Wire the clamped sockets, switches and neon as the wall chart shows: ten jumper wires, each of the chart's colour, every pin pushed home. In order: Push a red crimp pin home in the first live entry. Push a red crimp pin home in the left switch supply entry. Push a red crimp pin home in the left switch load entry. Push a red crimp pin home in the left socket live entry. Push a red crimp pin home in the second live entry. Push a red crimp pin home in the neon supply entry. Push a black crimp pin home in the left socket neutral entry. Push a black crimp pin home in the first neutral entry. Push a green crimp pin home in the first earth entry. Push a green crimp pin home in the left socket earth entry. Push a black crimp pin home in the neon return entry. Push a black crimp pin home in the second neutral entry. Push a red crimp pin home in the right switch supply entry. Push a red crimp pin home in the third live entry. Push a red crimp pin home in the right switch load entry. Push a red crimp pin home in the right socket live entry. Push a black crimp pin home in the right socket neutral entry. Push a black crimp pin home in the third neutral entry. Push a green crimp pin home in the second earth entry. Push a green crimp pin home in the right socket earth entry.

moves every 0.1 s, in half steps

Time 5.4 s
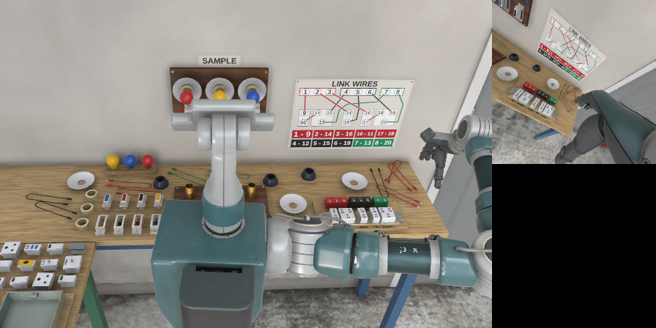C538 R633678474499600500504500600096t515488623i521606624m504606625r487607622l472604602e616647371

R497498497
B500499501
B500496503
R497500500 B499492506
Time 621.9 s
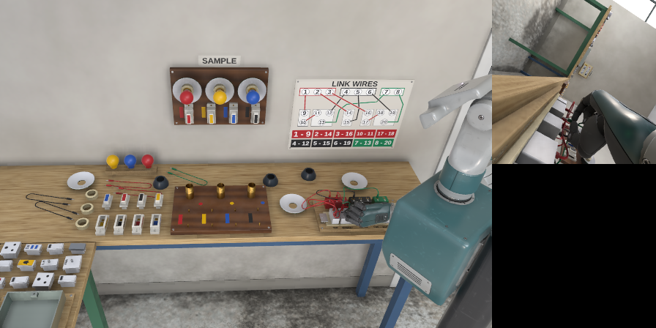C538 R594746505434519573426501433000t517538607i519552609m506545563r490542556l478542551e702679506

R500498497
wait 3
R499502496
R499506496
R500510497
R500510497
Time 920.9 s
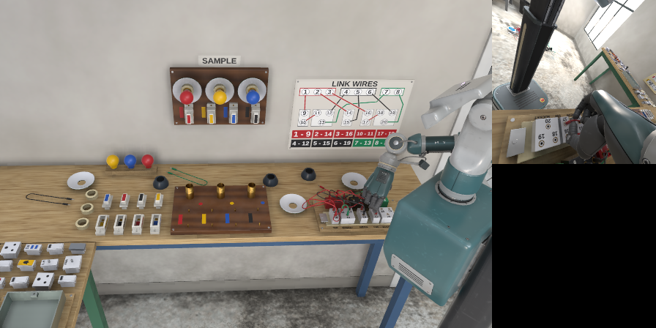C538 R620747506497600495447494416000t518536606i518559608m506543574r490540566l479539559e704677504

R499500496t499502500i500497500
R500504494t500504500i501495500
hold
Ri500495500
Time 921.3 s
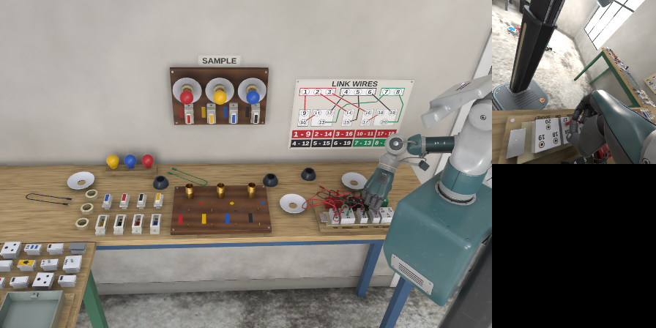C538 R619747505497600495447495415000t518539606i519555608m506543574r490540566l479539559e704677504

Rt500503500i500496500
R500502497i501496500
R500504497t500504500i501495499
R500508497t501504497i501495497
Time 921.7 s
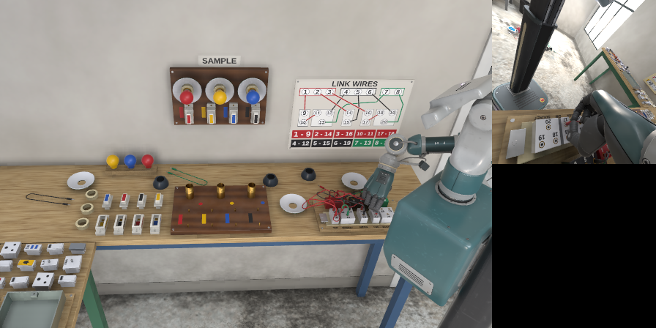C538 R619747505497600495447495415000t518540607i519553608m506544575r490540566l479539559e704677504

R500516497t502515490i503486490m500500497r500500498l500501498
R500526497t504524481i505478482r500500497l501500497
R500532497t505527479i506477480m500500497l501501497
R500532497t505526480m500500497r500500497l501501497
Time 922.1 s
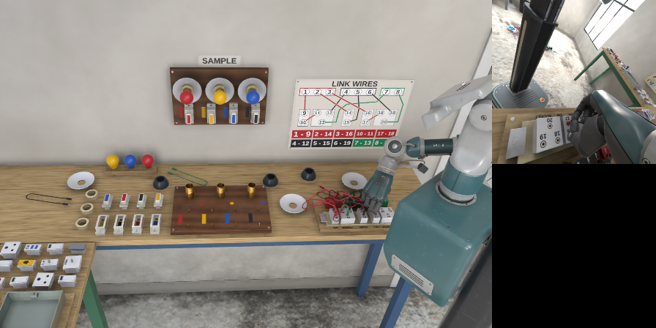C538 R619750505497600495447494415000t518541605i519552606m506544571r490540563l479539556e703678505

R503530497i506477482m500500497r500500497
Rt505525482m500500497l500500498
Rm500500497r500500497l500500498
Rm500500497l500500498
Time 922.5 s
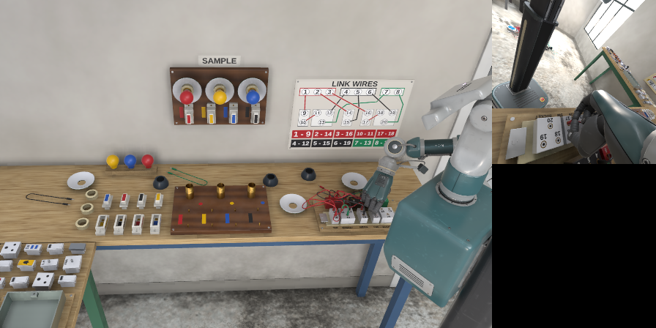C538 R619750505497600495447494415000t518541604i519553605m506544568r490540560l479540554e703678505

Rm500500497r500501497l500501498
Rm500500497l500501498
hold
R501528499m500501498r499501499l500501499
R501530499
Rr500501499
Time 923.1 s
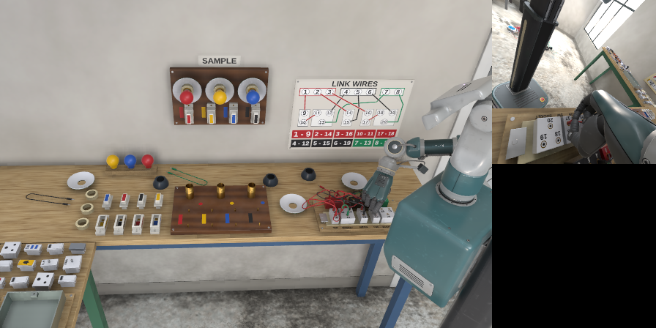C538 R619750505497600495447494415000t518541604i519553605m506545563r490542557l478542551e703678505

R501530499r500501499
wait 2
R501514499
R501502499
R501496499
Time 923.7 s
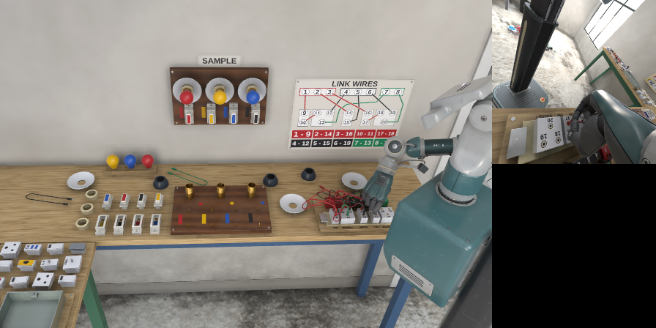C538 R619750505497600495447495415000t517541605i519553606m506545563r490543556l478542551e703678505

R500494497t505525481
R499496496i506476481
Ri506476480
Rt505525479
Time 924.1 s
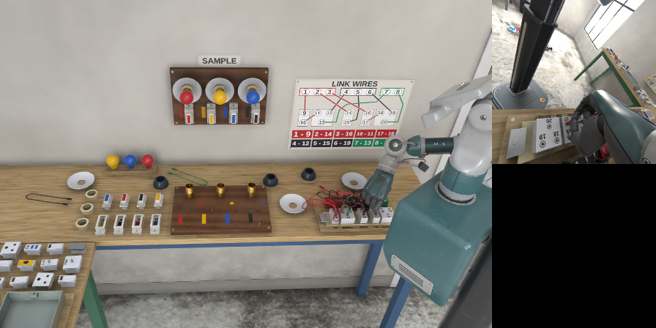C538 R619749505497600495447495415000t517541606i519552607m506545563r490543556l478542551e703677504

Ri506476479
hold
Rt503519485i504482486m500500502r500500502l500499501
Rt501504495i501497496m500499504r500499503l501499503
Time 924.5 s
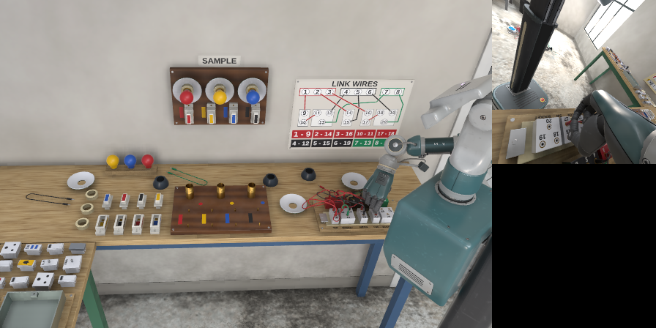C538 R619749505497600495447495415000t517541606i519552607m506545564r490542557l478541552e703677504

Rt500493500i499508500m500499509r500498508l501497506
Rt500491501i498510501m500499505r500499505l501498507
Rt500490502i498510502m500500503
R500500497t500495501i499504501m500500503r500500502
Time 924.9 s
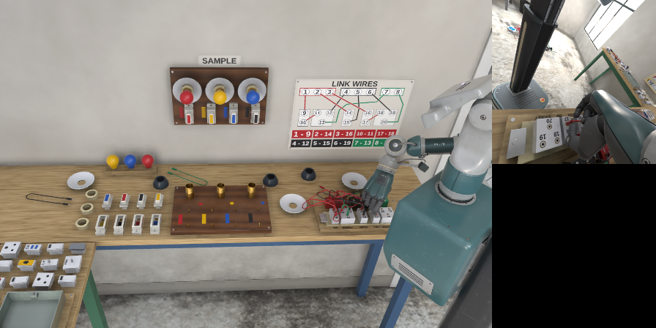C538 R619749505497600495447494415006t517532607i518563608m507544570r490541563l479539559e703677504

Rt500499500i500499500r500500502l500500501
R499496499t500501500i500498500m500500504r500500502
R497478500501492501500m499500504
R493460504501484501500m499500504r500499501
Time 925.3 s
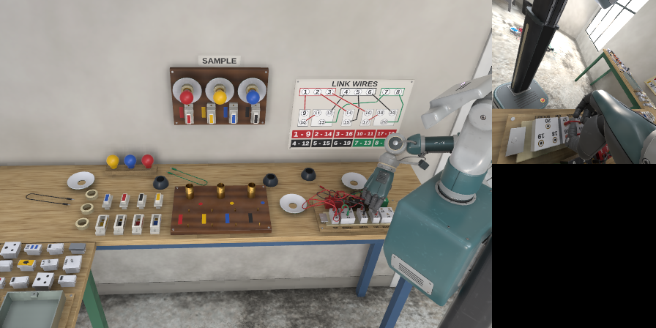C538 R619746506497600496450495413005t517532607i518561608m506543575r490541565l479539559e703677505

R486454511501470501500m500500501
R482460519501458504500m500501499
R478470523501448504500
R476478524501444504500m500500499
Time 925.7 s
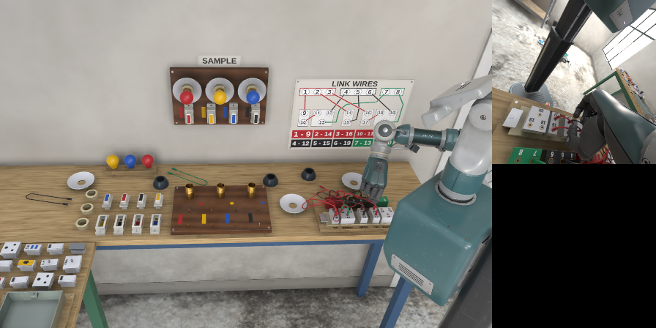C538 R615738510495600495480494402005t517533607i518561608m506544574r490540566l479539559e696683509

R475484526500440506500
R476486524500440506500
R476490524499440504500e431512533
R476492524499442504500e434488536
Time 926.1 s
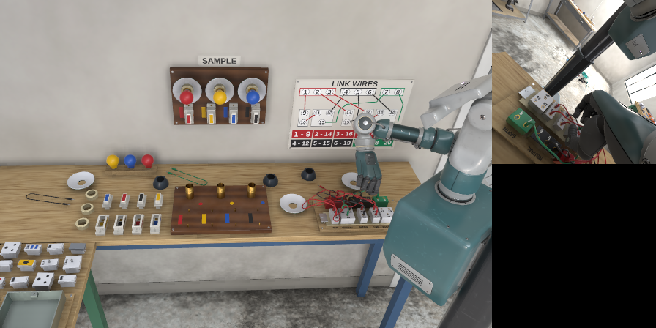C538 R610736516493599491524493403005t517533607i518561608m506543574r490540566l479539559e681690516

R476494527497442506500e435478534
R476496527497440506500e437468533
R476498524496440504500e437462530
R476496524496440504500e439454527
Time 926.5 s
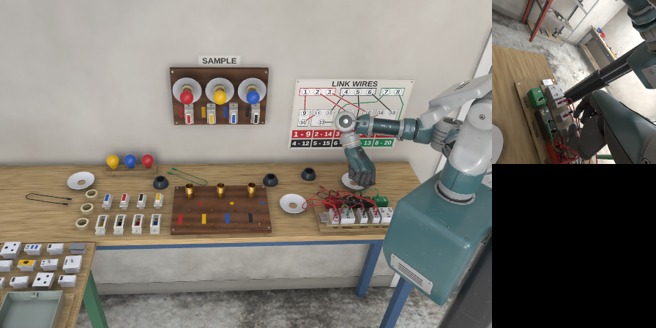C538 R605735522494599485563492423005t517533607i518561608m506543574r490540566l479539559e667683523

R476498527496442504500e439446524
R476500527497442503500e441444520
R480500523496448501500e444452515
R483500517496456501500e455462509
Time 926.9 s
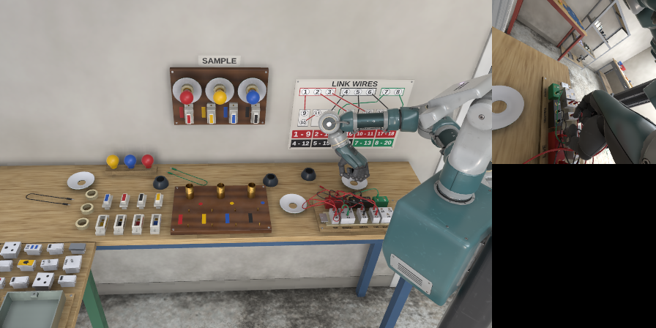C538 R601735527499598480588491453005t517533607i518561608m506543574r490540566l479539559e655673527

R487500513499468501500e463474506
R492502509499478501500e477486503
R496500504500488500500
R499498499500496500500
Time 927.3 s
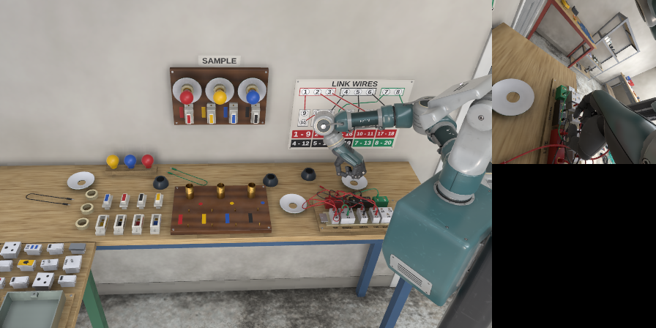C538 R599735530501598479594492467005t517533607i518561608m506543574r490540566l479539559e649669528

hold
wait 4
R500500494
hold
hold
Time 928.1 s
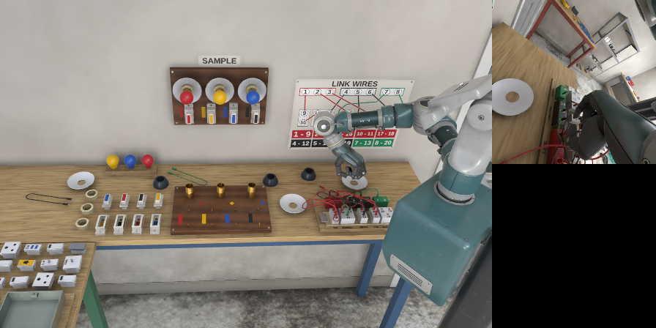C538 R599735529501598479594492466005t517533607i518561608m506543574r490540566l479539559e650669528

hold
R496500501500492500500e492490500
R492502506497482500500e476478502
R486504511497472500500e465468502
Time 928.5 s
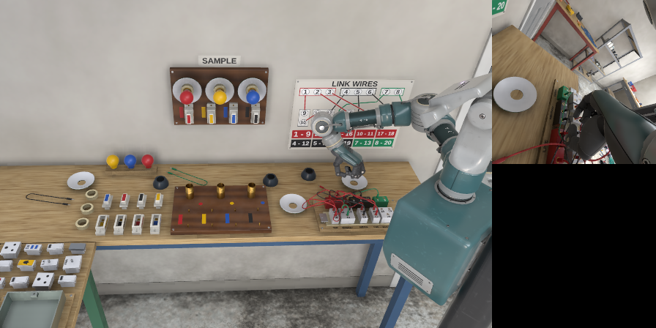C538 R598736530503597478596491475005t517533607i518561608m506543574r490540566l479539559e647666528

R485506516497464500500
R482508521496452499500
R479514524494444500500
R475518528496442499500
